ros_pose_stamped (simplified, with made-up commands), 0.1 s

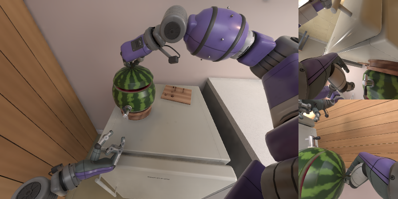R 570 -222 266, 69 -18 -71, 26 97 1, 0, tips 15 36 123, 16 55 125, 7 45 62, -10 43 56. L 400 -58 93, 48 -81 34, 52 58 63, 20, tips 15 -23 124, 15 -72 125, 6 -44 74, -10 -41 66. Base. Head -33 41. Camera 164 -46 451, 63 -41 -66, -55 -84 0
right_pose: {position: {x: 0.5701, y: -0.2220, z: 0.2660}, orientation: {x: 0.124, y: 0.915, z: -0.045, w: 0.381}}
right_gripper: {position: 0.0000}
right_thumb: {thumb_x: 0.0152, thumb_y: 0.0362, thumb_z: 0.1234}
right_index: {index_x: 0.0164, index_y: 0.0555, index_z: 0.1252}
right_middle: {middle_x: 0.0068, middle_y: 0.0449, middle_z: 0.0624}
right_ring: {ring_x: -0.0104, ring_y: 0.0429, ring_z: 0.0556}
left_pose: {position: {x: 0.3997, y: -0.0583, z: 0.0934}, orientation: {x: 0.443, y: 0.363, z: -0.120, w: 0.811}}
left_gripper: {position: 0.0200}
left_thumb: {thumb_x: 0.0152, thumb_y: -0.0228, thumb_z: 0.1242}
left_index: {index_x: 0.0151, index_y: -0.0720, index_z: 0.1254}
left_middle: {middle_x: 0.0064, middle_y: -0.0436, middle_z: 0.0742}
left_ring: {ring_x: -0.0100, ring_y: -0.0406, ring_z: 0.0657}
base: {forward: 0.0000, left: 0.0000, turn_left: 0.000}
head: {pan: -0.578, tilt: 0.715}

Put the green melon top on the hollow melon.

right_pose: {position: {x: 0.5693, y: -0.2224, z: 0.2592}, orientation: {x: 0.129, y: 0.914, z: -0.033, w: 0.383}}
right_thumb: {thumb_x: 0.0206, thumb_y: 0.0729, thumb_z: 0.1035}
right_index: {index_x: 0.0249, index_y: 0.0181, index_z: 0.1006}
right_middle: {middle_x: 0.0068, middle_y: 0.0449, middle_z: 0.0623}
right_ring: {ring_x: -0.0103, ring_y: 0.0425, ring_z: 0.0559}
left_pose: {position: {x: 0.3995, y: -0.0583, z: 0.0935}, orientation: {x: 0.443, y: 0.363, z: -0.120, w: 0.811}}
left_gripper: {position: 0.0199}
left_thumb: {thumb_x: 0.0153, thumb_y: -0.0229, thumb_z: 0.1242}
left_index: {index_x: 0.0150, index_y: -0.0721, index_z: 0.1254}
left_middle: {middle_x: 0.0063, middle_y: -0.0437, middle_z: 0.0747}
left_ring: {ring_x: -0.0099, ring_y: -0.0406, ring_z: 0.0658}
base: {forward: 0.0000, left: -0.0001, turn_left: 0.000}
